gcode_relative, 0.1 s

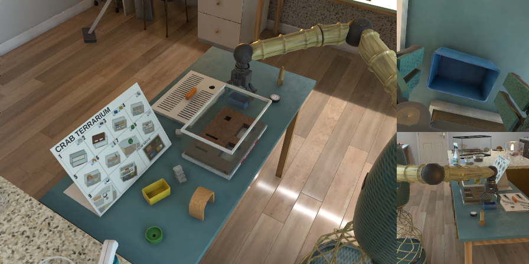R 801 -319 42, 0 0 -100, -100 4 0, 108. Base. Camera 303 890 1102, 36 -61 -71, -86 -51 0

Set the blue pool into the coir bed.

G91 G1 X0.5 Y-0.5 Z0.1 A0.0 B0.0 C0.0 S85.6
